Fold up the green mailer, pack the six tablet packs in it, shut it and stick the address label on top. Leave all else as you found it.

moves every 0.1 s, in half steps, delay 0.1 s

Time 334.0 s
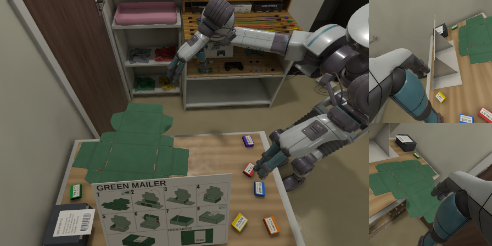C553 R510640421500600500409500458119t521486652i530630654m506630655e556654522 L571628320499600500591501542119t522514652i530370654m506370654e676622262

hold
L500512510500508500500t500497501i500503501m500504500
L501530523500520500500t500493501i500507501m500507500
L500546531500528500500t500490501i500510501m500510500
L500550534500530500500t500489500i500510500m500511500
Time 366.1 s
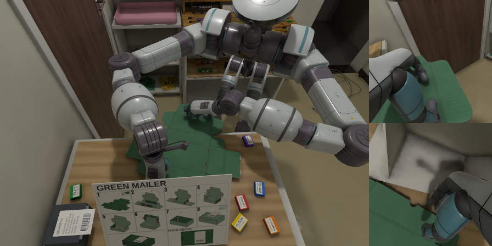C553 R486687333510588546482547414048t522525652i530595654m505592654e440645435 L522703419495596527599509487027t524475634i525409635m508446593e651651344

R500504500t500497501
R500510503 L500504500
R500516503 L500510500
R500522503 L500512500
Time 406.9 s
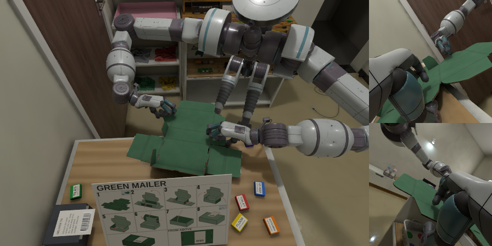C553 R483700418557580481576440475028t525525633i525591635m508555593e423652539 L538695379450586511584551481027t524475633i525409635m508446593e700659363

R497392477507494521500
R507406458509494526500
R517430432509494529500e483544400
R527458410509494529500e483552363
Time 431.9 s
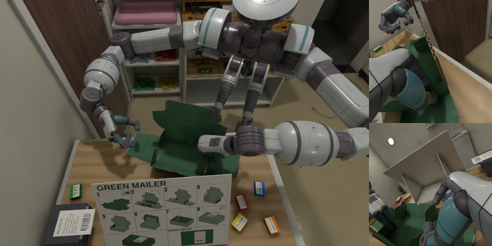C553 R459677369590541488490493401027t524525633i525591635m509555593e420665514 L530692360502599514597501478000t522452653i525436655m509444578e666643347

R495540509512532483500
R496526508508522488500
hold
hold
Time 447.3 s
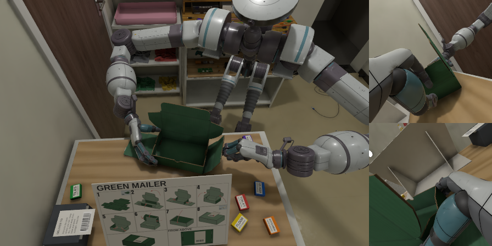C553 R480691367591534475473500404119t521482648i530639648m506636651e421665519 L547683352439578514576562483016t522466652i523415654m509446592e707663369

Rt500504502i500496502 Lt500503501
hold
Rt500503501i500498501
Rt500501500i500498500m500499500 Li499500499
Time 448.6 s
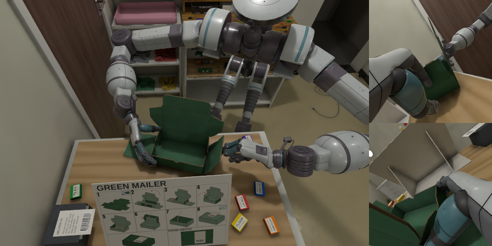C553 R480691367591534475473500404119t521476646i530643645m506640649e421665519 L547683352439578514576562483022t521472653i522413655m509446593e707663369

Rm500499500
Rt501501500i500498500 L481498502500500503500i499499500
Rt501501501 L451492507502500509500
Rt501502501 L428490510503500513500e448522468
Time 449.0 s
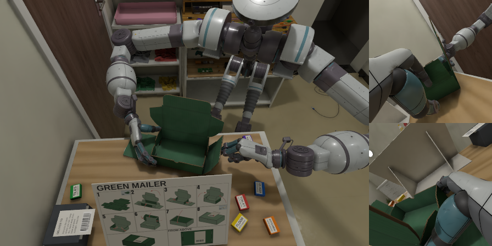C553 R480691367591534475473500404119t521476645i530642645m506640648e421665519 L543682352438577515575564483021t521472654i522414654m509446593e704664367

Rt501500500i500502499m500501500 L428494513504500515500i499498501
Rt500507503i500499501m500498501 L439500514502500512500
Rt500515504i500492503m500494501 L449508514
Rt502513504i500492503m500495501 L455512511t500496500i500499501
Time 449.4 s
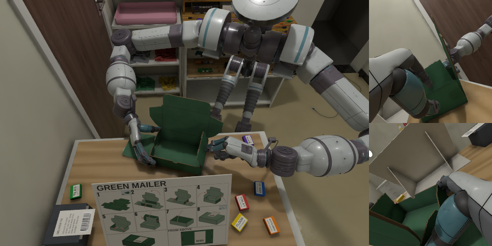C553 R480691367591534475473500404119t519478646i529642645m505640649e421665519 L531681354432572516570570484019t521472653i523419654m509446593e695669362

Rt503509503 L459518513499500496500t500496499i500499500
Rm501496501 L470520511t501491498i501507498m500500497
Rt500504502 Lt500499500i500501500m499500500
Rt500504502m500496501 L497506503i500498501
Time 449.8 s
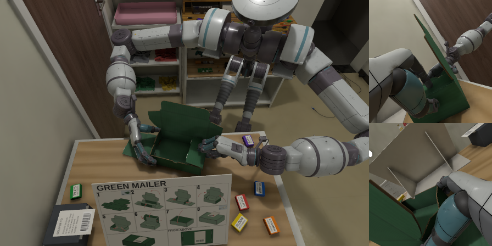C553 R480691367591534475473500404119t521483648i529639646m506638649e421665519 L525684356433573516571569484016t521468653i523418654m508446592e691669359

Rt501506502i501496502m500496501 Lt500495500i500503500m500499500
Rt501508503i501495503m500495502 Lm500500497
Rt501508502i500494503m500494502 Lt501495499m500500496
Rt501508502i500493503 L496506501500500497500m500500496e495484494
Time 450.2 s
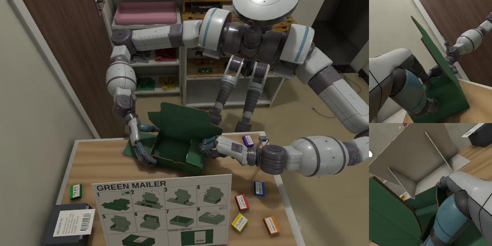C553 R480691367591534474473500404119t520484649i529638647m505637650e421665519 L525683356433573516571568484016t521468653i523418655m508446590e691669359

Rt501505501i500496502m500496501 L494508499497502487500m500500496
Rt501501501i501498502m500498501 L493510498494504477500
Rt501499500i501498501 L491510495492504468500m500500499
Rt501497500i501498501m500498501 L491512495492504465500m500500501
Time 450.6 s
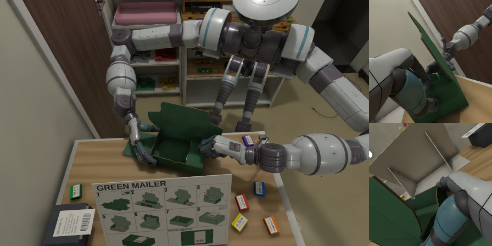C553 R480691368591534474473500404119t520484649i529640646m505637650e421665519 L525684356444581515579558480013t522466652i523418654m508446586e687658356

Rt502497499i501499501m500499501 L493514495492502468500
Rt502497499i501500500m500499500 L493520495493500472500t499498500m500500502e466432481
Rt501498499 L495520497493500472500
Rm501500500 L496518498493500472500
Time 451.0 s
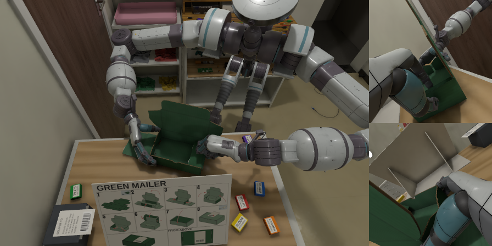C553 R480691367591534474473500404119t521479647i530642646m505638650e421666519 L524687355460591511588541477012t522465653i523419654m509446588e681644352

Rt501499500i500499501 L496516498494500474500
Rt501502501i500496502m500498501 L497516500494500477500
Rt501512504i500490504m500494501 L497514500494500477500t500496499i501506499
Rt501523506i499484506m500491502 L497514500492500475500i501507499e461450491
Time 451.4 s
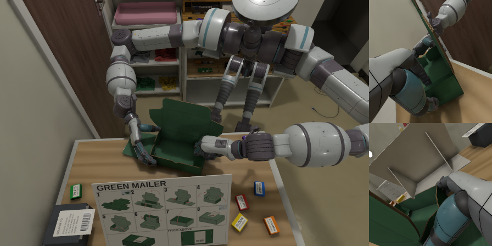C553 R480691367591534474473500404119t521479647i530640646m506637650e421665519 L524690355475597507594526475011t522464653i523420654m509446588e674635349

Rt501524506i500485505m500491501 L496512501494500477500t500494499i501507499m500500499e457450492
Ri500486504m500491501 L496510501494500477500t500494499i501506499
Rt500521504i500485504 L496508501494500477500t500492499i501506499m500500499
L496510501495500478500t501491498i501506498
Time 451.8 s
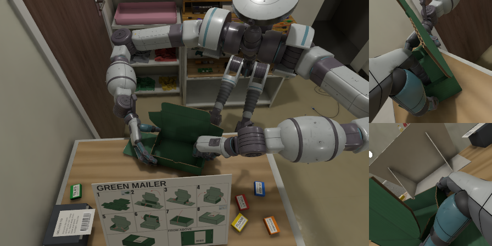C553 R480691367591534474473500404119t521485649i530636647m506636651e421665519 L524691355493600502596508475006t522462652i524426653m509446586e666626348

Rt500520504i500488504 L498510501496500483500t501490498i501506498m500500499
Rt500517504 L503508500497500490500t501489497i501506498
L504508499t501488497i501506498
Rt500516503i500488504 Li501507498m500500499
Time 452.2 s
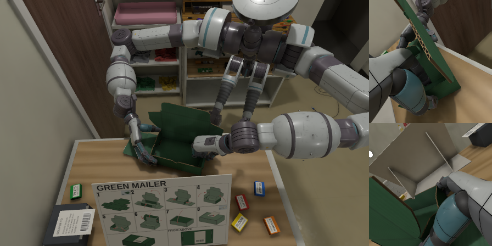C553 R480691368591534475473500404119t521485649i530637647m506636650e421665519 L524691355499600500597501475002t522459652i525428653m509445585e662623347

Rt500515503m500491501 L501510502t501489497i501507498
Rt500514503i500489504 L501516502502500499500t501488497i501508498
Rt499512503m500491502 L501520502t501487497i501508498m500500499
L500526500t501486496i501508498
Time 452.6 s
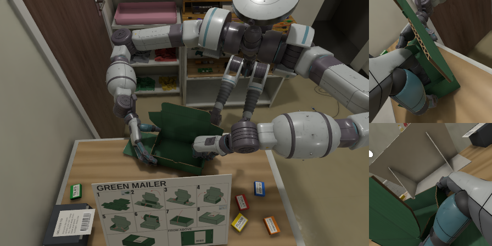C553 R480691368591534475473500404119t522485649i530638647m506636650e421665519 L525692355500600500597500475000t522458652i525432652m509444583e662623347

L498528501t501484495i501508497
Rt499511502i500489504m500492501 Li501508497
L501524502t501483495i501508497m500501501
Rt499510502i500490504 Lt502482495i502509497
Lt502481494i502509496m500501500
Rt499507501i500491503m500494501 L501522502t502480493i502510496
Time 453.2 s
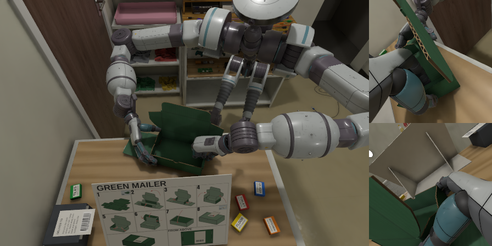C553 R480691368591534475473500404119t522486649i530639647m506637650e421665519 L525692355500600500597500475000t522458652i526434651m509444581e661623347

Rt500502500i500497501m500498500 L501512502t502479493i502511495
R499502498t500499500i500499500m500500499 L501502502i502512495m500501500e506502501
R493498501i500500499m500500499 Lt502478492e504496502
R483494504i500499500 L500502503t502477492i502514494m500501499
R474488506t500500499i499500500m500501500 Lt502475491i502517493
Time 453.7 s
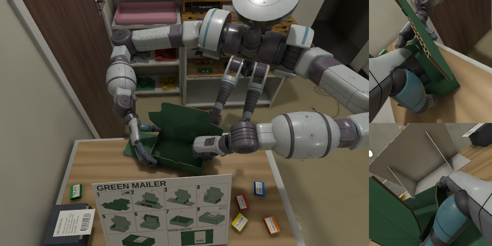C553 R480691368591534475473500404119t522484649i530640645m506638649e421665519 L525692355500600500597500475000t522457652i526433652m509444581e661622347

R469492510t499498498i500503498m500502498 Lt502475491i503520492m500500499
R445482515t500494496i500508495m500508495 Lt503474491i504521491
R418472521t500485492i500511492m500509492
R402466526t501484491i500509494m500509494
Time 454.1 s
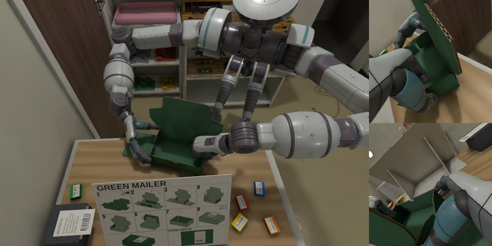C553 R469687371590534475473500404119t521475645i530647641m506646644e421663523 L525692355500600501597501475000t522455652i525432653m509444580e662622347

R409466525t496491495i500504497m500504497
R440478516t500498499i500501501m500501500
Ri500499502
Rt502500500i500498502
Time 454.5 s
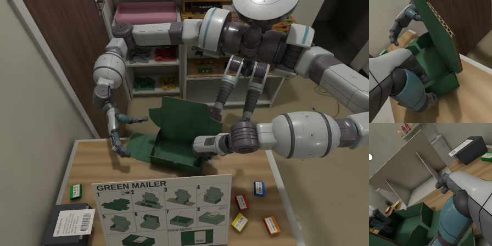C553 R456682374590534475473500404119t520467640i530652639m506650641e421660527 L525692355500600501597501475000t522455652i525432653m509444580e662622347

Ri500497502
hold
Rt500501501i500498502m500499501
Rt500504504i497495505m499486504
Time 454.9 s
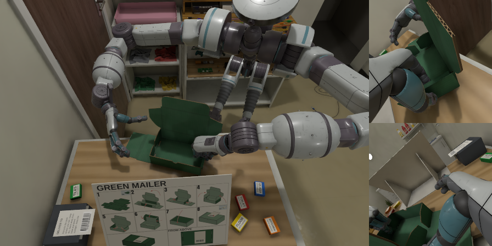C553 R456682374591534475473500404119t521467641i530648641m506649642e421660527 L525692355500600501597501475000t522455652i525432653m509444580e662622347

Rt501510507i494489509m500435493
Rt500515509i493480511m502416469
Rt500515507i495485507m503432453 Lt502476490i504523489m500500499
Rt501510504
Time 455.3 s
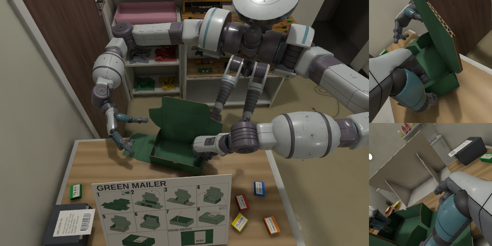C553 R456682374591534475473500404096t521481650i522631652m507564614e421660527 L525692355500600501597501475000t522455652i526432653m509444579e662622347

Rt500505502m501491483
Rm500498492 L501504502500502500500
Rm500499494
R498500507495496504500t500509501i500497501 L507504499500506500500
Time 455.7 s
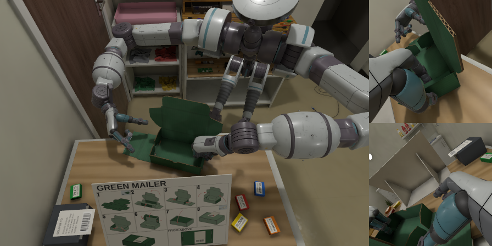C553 R456682374591534475473500404085t521487652i522630653m508555594e421660527 L525692355499600501597501475000t523455652i528432653m509444579e662622347

R495502519487490513500t500512501i500493502 L515504496500512500500
R494504531480486519500t500511501i500491502 L521504491500516500500
R495504532477484522500t500509500i500490501e501488517 L522504489500518500500
R495504532477482522500t500509500i500490500e501490514 L523504487501518502500
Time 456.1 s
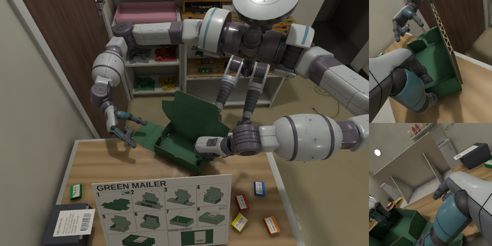C553 R455683380588542478482486403067t522500653i522619655m508555593e422659529 L528692354499600500594501466000t522455652i528433653m509444578e664625347

R494502531477482522500t500510500i500490500 L523504487501518502500
R495504532478482521500t500511500i500490500 L523504487502518499500t504476491
R497504534478482521500t500511500i500490500 L521504488502518499500
R495504535478482521500t500511500i500490500 L521504488502518499500
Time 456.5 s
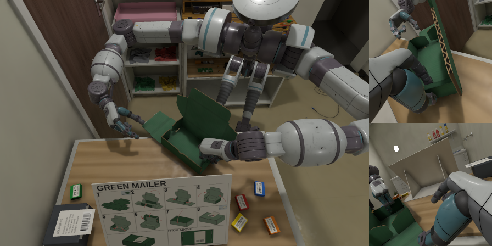C553 R454684386583552480497469405047t522513653i522606655m508555593e422658532 L531692352499600501589501455000t521455652i529433652m509444578e666629347

R497504534478482521500t500510500i500490500 L521504488500518500500
R497504534479482522500t500509500i500489500 L516504492500516500500
R497502534478482521500t500509500i500489500 L511504494
R495504535478482521500t500509500i501489500
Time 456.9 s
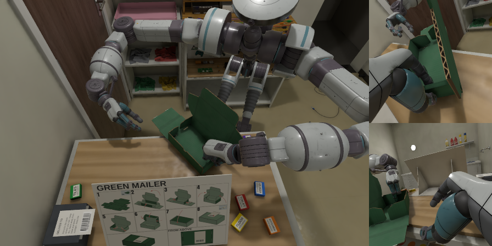C553 R453685393577561481513456411029t522525653i522593655m508555593e423656535 L534692350499600500584501446000t521455652i529433652m509444578e666632347

R497506534478482521500t500508500i501494500 L502504499
R497504534478482523500t500502500i501494500 Lt506476491
R497506534478482523500t500503500i500496500
R495510532478482521500t500505499i500492499m500500499
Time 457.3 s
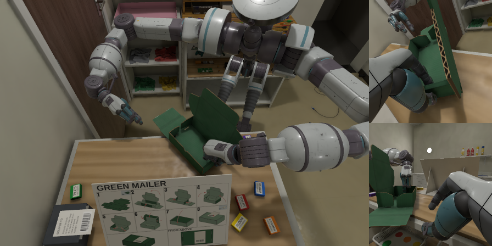C553 R452686400569570479531446422018t521531653i523584655m508555593e423652539 L534692350499600500584501446000t521455652i529433652m509444578e666632347

R496516529478482521500t500501500i500499500m500499500
R496522524478484521500t499500500
R501528517479484522500t500499500
R503532510479482522500
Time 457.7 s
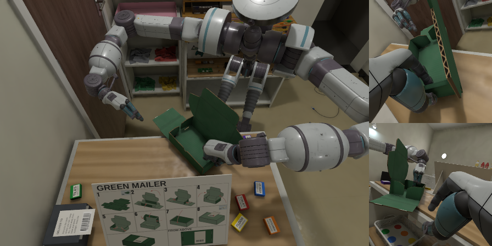C553 R451691405560576475548440435015t521533653i523583655m508554593e424650541 L534692350499600500584501446000t521455652i529433652m509444578e666632347

R502534506479482522500 L502504499502500499500t507476490
R501536502478482521500
R501536502478482521500
R503528500483486517500
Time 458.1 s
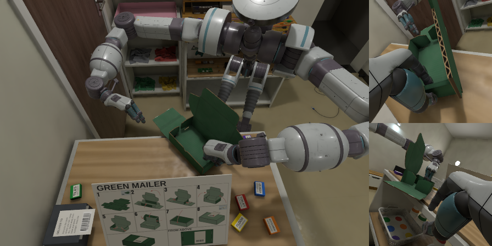C553 R451698406552580470564440452015t521533653i523583655m508554593e423654539 L534692350499600500584501446000t522455652i529433652m509444578e666632347

R502512499490492510500
R502504499498498504500
R500500500
Lt508476490
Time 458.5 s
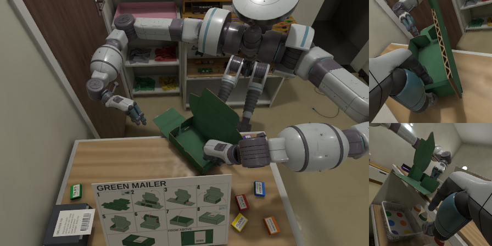C553 R451700406549581468568441456015t521533653i523583655m508554593e423654539 L534692350499600500584501446000t522455652i529433652m509444578e666632347

hold
R503504503 L503504495502494499500e504492502
R502506506500502500500 L504504489502490499500
R505508509499504498500 L503504485500486500500
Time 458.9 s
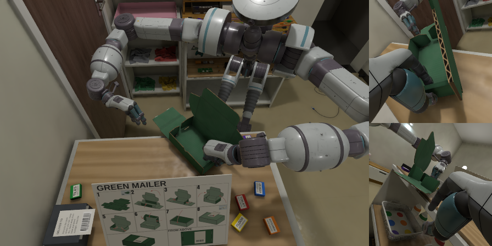C553 R452700406549581468568441456015t521533653i523583655m508554593e423653539 L535692349499600501586501449000t522455652i529433652m509444578e667631347

R505508509 L502504483500486500500
R505510506 L503504485500486500500
R505510503500502500500 L503504485502486499500t509475490
R507512502500504500500 L501504486502486499500
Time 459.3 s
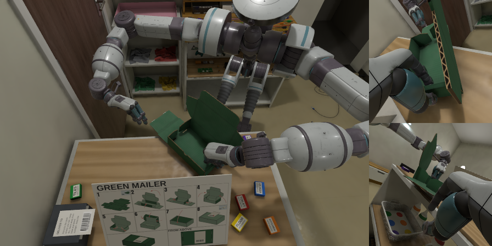C553 R453702408549580467567441455015t521533653i523583655m508554593e424651541 L535692347499600501590501457000t522456652i529433652m509444578e669630348

R508512501499504498500 L501504486500486500500t507481494i500518492
R507512499 L501504489500490500500t502493498i499506498
R506510498499502498500 L501504494t500500499i500499500
R506510498 L497506500500502497500t501500500
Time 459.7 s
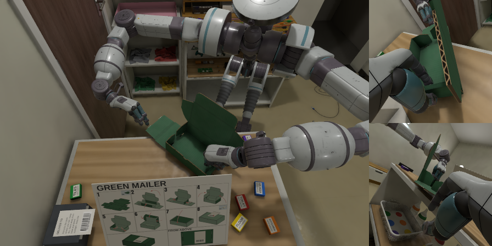C553 R454704408549580465565440454015t521533653i523583655m508554593e424651542 L535692345499600501593501463000t521457652i528433652m509444578e669629348

R507512499500504500500 L492506506500506497500t501499500i501500500
R507512499 L490506510500510497500
R507510499499504498500 L489506512499510498500t501500499i500498500e481494495
R509510498 L489506515497510497500t501504499i499493500m500500502
